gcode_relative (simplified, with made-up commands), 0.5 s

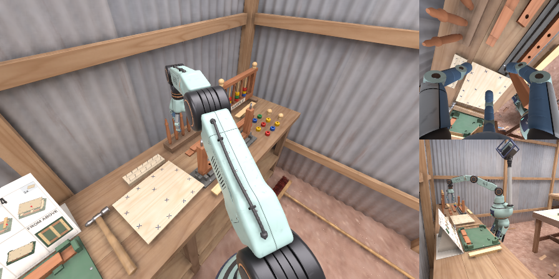R 608 -297 1028, 0 0 -100, -100 -2 0, 71, tips 0 -43 146, 37 22 147, -38 22 147. Base. Head -48 42. Camera 25 148 1572, 50 -55 -67, -74 -67 0

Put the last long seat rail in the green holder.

G91 G1 X0.0 Y0.0 Z0.0 A0.0 B0.0 C0.0 S70.8
M100 (base) -3.9 -59.7 0.0
